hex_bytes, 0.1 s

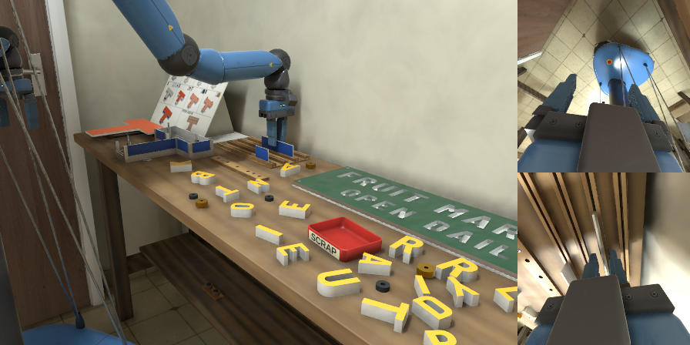R 50 319 1248, 0 100 0, 81 0 58, 22. L -680 254 1216, 0 100 0, 95 0 -33, 94. Base. Camera 360, 0 32 95, 100 1 0

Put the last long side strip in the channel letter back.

7FD7FC803800800800C38800800800800800800000800800800
